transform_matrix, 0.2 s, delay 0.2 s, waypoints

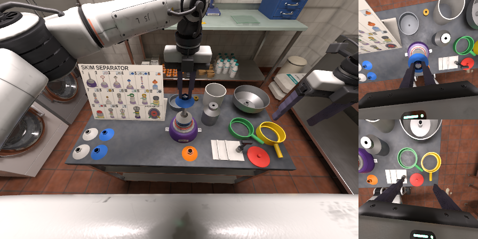R 386 -401 249, 0 0 -100, -21 -98 0, 104. L 489 -24 267, 0 0 -100, -3 -100 0, 24. Base. Camera 143 0 586, 58 0 -81, 0 -100 0
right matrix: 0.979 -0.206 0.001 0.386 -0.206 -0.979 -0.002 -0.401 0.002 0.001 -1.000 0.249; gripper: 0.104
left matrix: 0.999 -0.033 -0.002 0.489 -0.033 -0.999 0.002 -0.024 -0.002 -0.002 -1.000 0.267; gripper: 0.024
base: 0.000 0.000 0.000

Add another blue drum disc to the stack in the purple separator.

right matrix: 0.978 -0.206 0.002 0.386 -0.206 -0.978 -0.004 -0.400 0.003 0.004 -1.000 0.249
left matrix: 0.999 -0.032 -0.001 0.490 -0.032 -0.999 0.002 -0.024 -0.002 -0.002 -1.000 0.244; gripper: 0.019
